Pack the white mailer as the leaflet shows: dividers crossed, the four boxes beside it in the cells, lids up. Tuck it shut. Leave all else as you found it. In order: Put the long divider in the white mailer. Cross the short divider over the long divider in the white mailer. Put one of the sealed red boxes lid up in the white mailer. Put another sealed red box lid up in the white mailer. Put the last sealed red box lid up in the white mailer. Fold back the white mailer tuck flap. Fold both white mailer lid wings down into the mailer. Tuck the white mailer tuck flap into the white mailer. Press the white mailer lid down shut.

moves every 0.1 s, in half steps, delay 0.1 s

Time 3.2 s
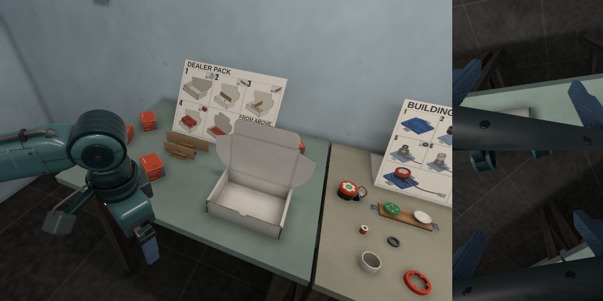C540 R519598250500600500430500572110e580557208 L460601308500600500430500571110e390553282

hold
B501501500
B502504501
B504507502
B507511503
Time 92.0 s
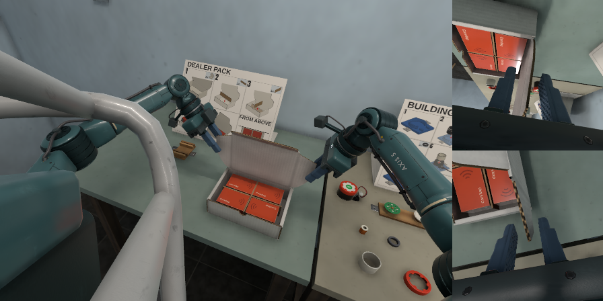C540 R561616367465591521541495591028e584577282 L498614394561576478540495592030e416585350

hold
hold
R500500500500500500472 L500500500500500500470
hold
hold
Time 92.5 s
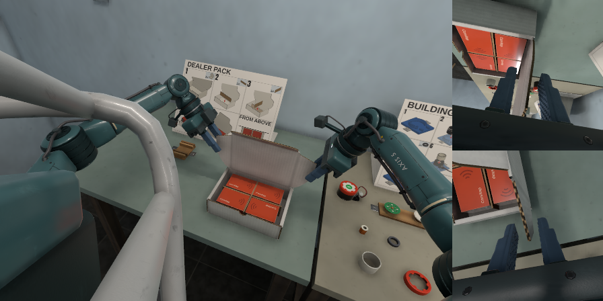C540 R561616367465591521541495591017e584577282 L498614394561576478540495592020e416585350

hold
hold
hold
hold
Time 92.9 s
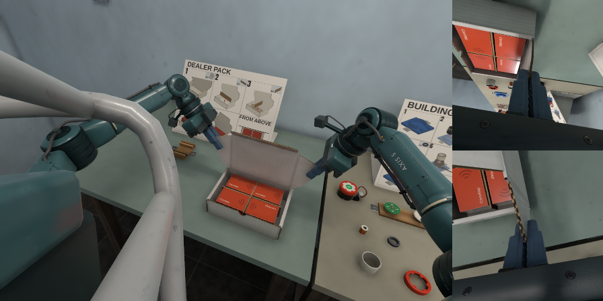C540 R561616367465591521541495591002e584577282 L498614394561576478540494592002e416585350

hold
R499498499504506498500 L498498496503494500500
R497496494507512498500 L497496492506486497500e458494498
R494494492508522497500 L495496487507478496500
R493496487508530500500 L495494485506470494500
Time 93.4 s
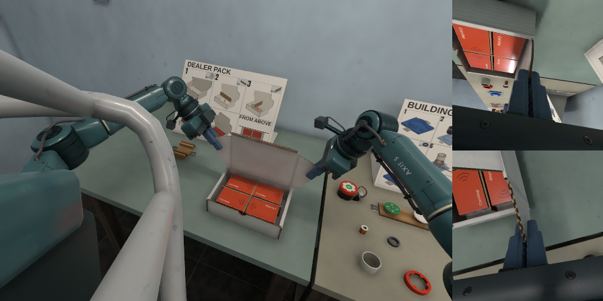C540 R560616366467591526547492588002e586576279 L498614393563576485532491594002e411585350

R491498486507534501500 L497498483503466494500
R488500486506536503500 L498500484503464494500
R488502486506536503500 L498502484503464494500
R487502488506536503500 L498502484501466493500
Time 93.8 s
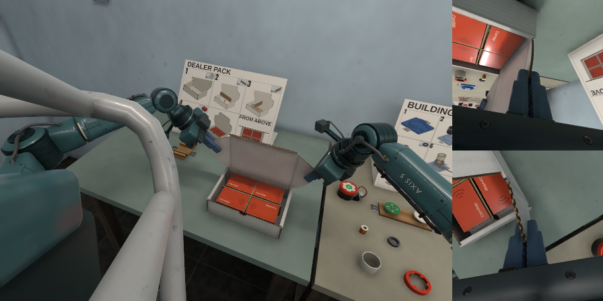C540 R558616363476588540570487570002e593575270 L497614389568573508503487599002e396585347

R487502490506536503500 L500502486501466493500
R487502490506536503500 L503502486501466493500
R487502490507536504500e505486486 L504502484501466493500e481484493
R486502492506534506500e501484493 L504502484501466493500
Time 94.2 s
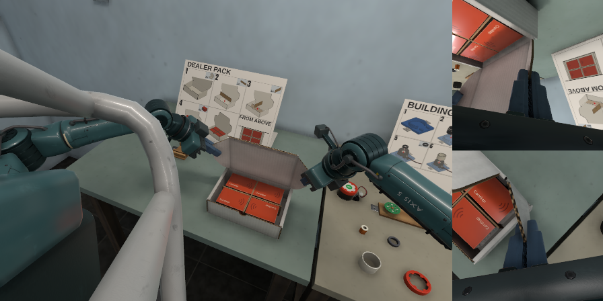C540 R556616360486586550587486548002e595574265 L497615386567569527476486596002e390583344

R484502493506534506500 L504502484501466493500
R484504493507534504500 L505504486503466491500
R486504495507534504500 L507504487501466490500
R484504496506534506500 L508504486501466490500
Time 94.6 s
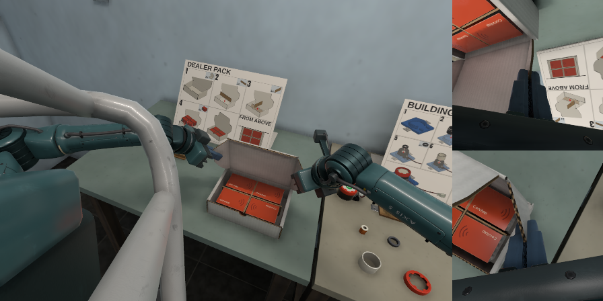C540 R553617359496583556596487525002e595572265 L497615384562565544453487587002e389582344

R484504496506534506500 L510504487501468490500
R484504496506534506500 L510504487501468490500
R484504499506534506500 L510502487501468490500e531506513
R483504500507534507500 L511502488501466490500
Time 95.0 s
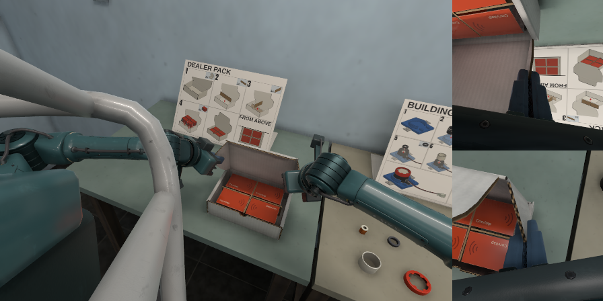C540 R550618358509579560600491498002e594571267 L498616381553561559431490571002e393585346

R484504502507534507500 L511502491501468490500
R484504502507534507500e481494529 L511502491501468487500
R483504503507532507500 L511502491501468487500
R484506502509532505500 L513502490504468487500
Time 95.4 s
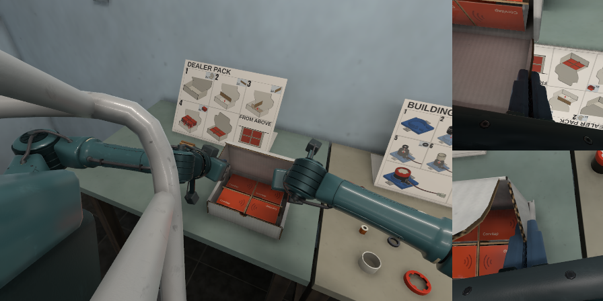C540 R547618358521576561596497472002e590571272 L500617379540557572414496551002e402586348

R484510499514526503500 L511506488511474486500
R486516495521520498500 L505512486519482483500
R487520490527510492500 L501516482527492484500e511526500
R488524486529502487500 L498520482532498484500
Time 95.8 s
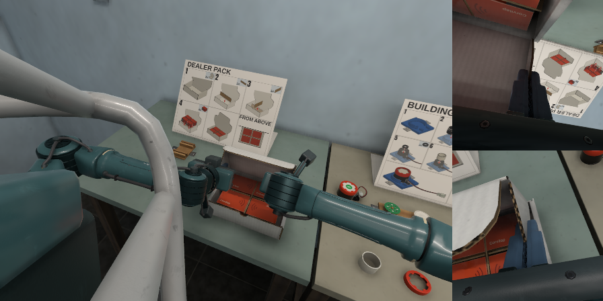C540 R545621357533565569588504454002e587574277 L500619376531542585406502533002e411593349

R491526486531498485500 L498522482534502485500
R491528489529498487500 L497522483534502485500
R491526492525498488500e489524514 L500522486527502487500
R493524493518498490500e485494519 L501520487521504490500
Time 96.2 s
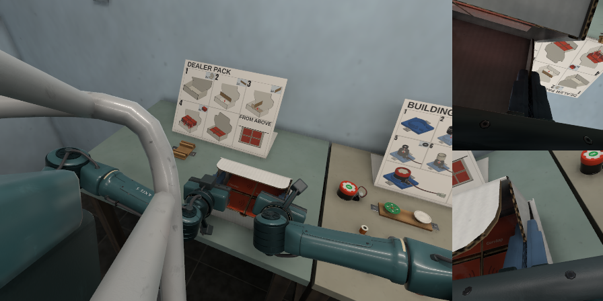C540 R544626354539546580589505454002e587580278 L499624373534520592406504534002e411599349

R494514497508498494500e485486516 L504510493511504494500
L504502496
hold
R497502503
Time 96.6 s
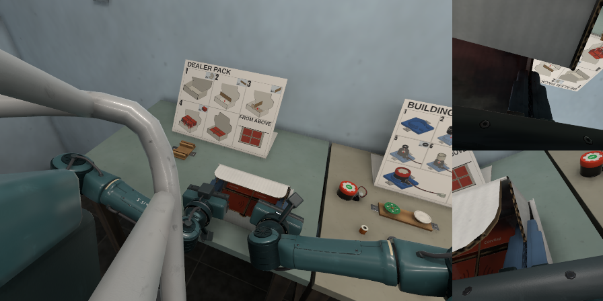C540 R543628353540539583589506454002e585579281 L499626372534513593406505534002e412603348

L504498498503504500540
L504498498503504500540
L504498498501502499540
L501500501500500500540
L500500503500500500538
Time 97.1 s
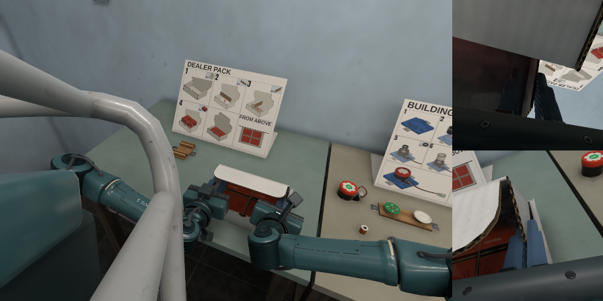C540 R543628353539539583589506455002e585579280 L499626372535513593406505535022e412603348

hold
hold
hold
hold
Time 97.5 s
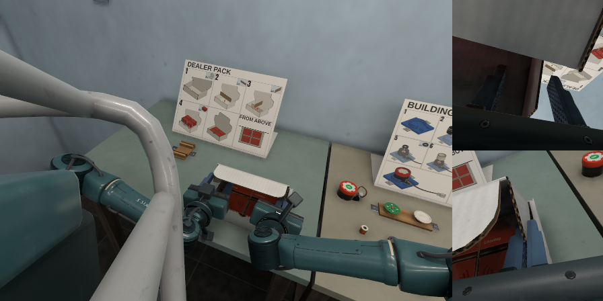C540 R543628353539539583589505455002e585579280 L499626372535512593406505535060e412603348

hold
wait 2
L498500496
L490500479494500503500
L482500461487500507500e496492502
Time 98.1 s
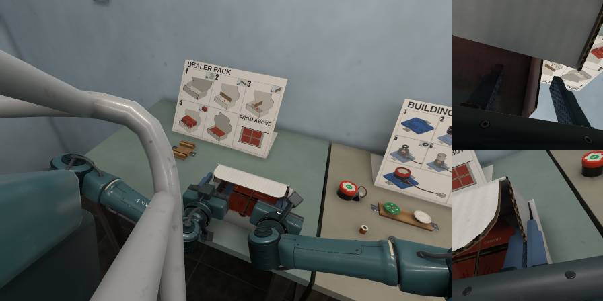C540 R543628353539539583589505455002e585579280 L499626371535513593406505535060e412603348

L475496454482502510500e487486502
L471494458479506510500e472482501
L467492479476512513500
L463488501475518518500
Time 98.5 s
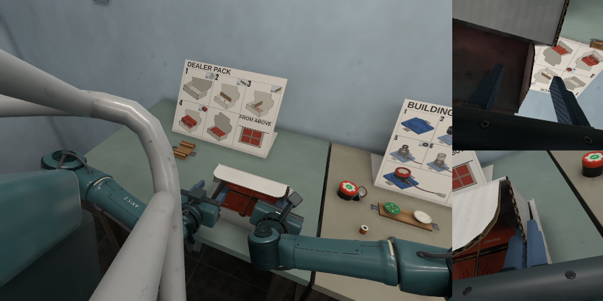C540 R543628353539539583589505455002e585579281 L493625362537529588408503538060e408600348

L462486511474520519500
L462486511475520518500
L465486508475520518500
L469484506475522518500
